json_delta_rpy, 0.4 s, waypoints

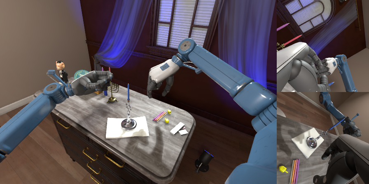R 732 -452 143, 18 2 -98, -11 99 0, 37, tips 21 26 177, 22 107 178, 9 62 106, -14 57 94, -30 55 85. L 731 -200 251, -58 -79 19, -81 58 -5, 10, tips 24 -45 154, 25 -89 156, 9 -62 105, -14 -57 94, -30 -56 84. Camera 129 -208 567, 82 -19 -54, -20 -98 3

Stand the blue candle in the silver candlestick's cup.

{"done": true}
